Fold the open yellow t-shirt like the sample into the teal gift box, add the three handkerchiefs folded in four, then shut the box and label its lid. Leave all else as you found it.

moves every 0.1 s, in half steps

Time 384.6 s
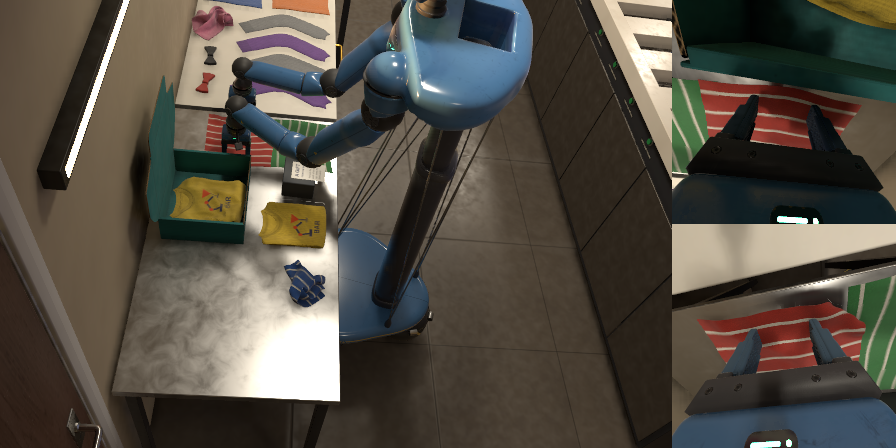C551 R465907682500600500600500499067e543841666 L465906633500600500400500501068e526840582

hold
R500502500 L502502500
R500506500 L502506500
R500510500 L500510500
R500512500 L500514500
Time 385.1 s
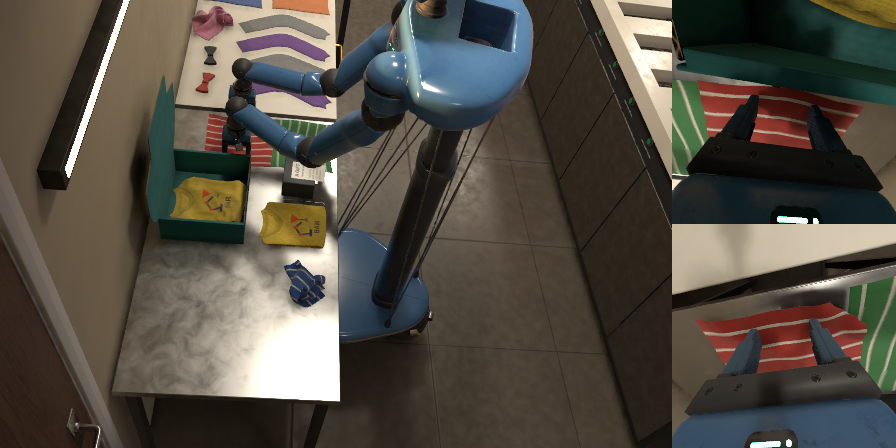C551 R465908682500600500600500499067e543841666 L465908632500600500400500501068e526840582

R500514500 L500514500
R500514500 L500514500
R500514500 L500514500
R500514500 L500512500
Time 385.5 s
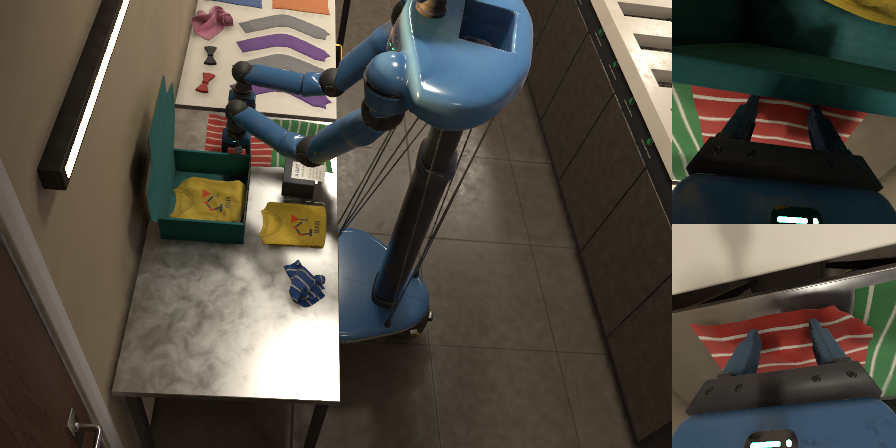C551 R465911682500600500600500499067e542840666 L465911633500600500400500501068e526840583

R500510500 L502510500
R502506500 L500506500
R502504500 L500504500
hold
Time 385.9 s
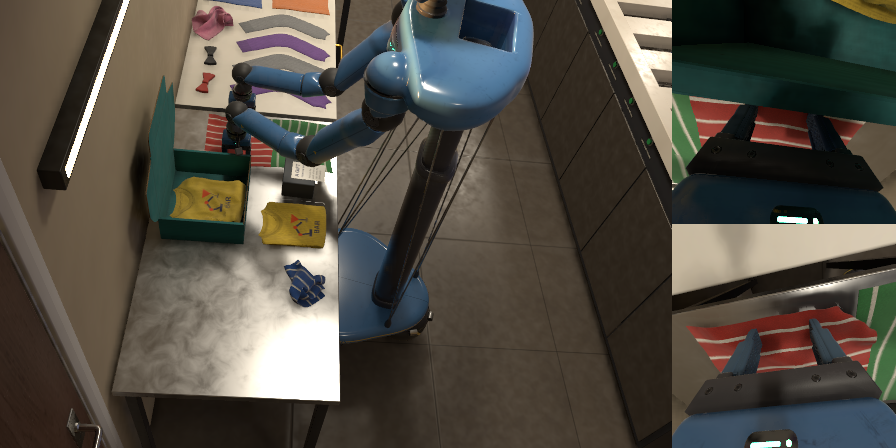C551 R465912682500600500600500499067e542840666 L465912633500600500400500501069e526839583

hold
R500504500500500500497 L500504500500500500497
hold
hold
L500504500500500500497
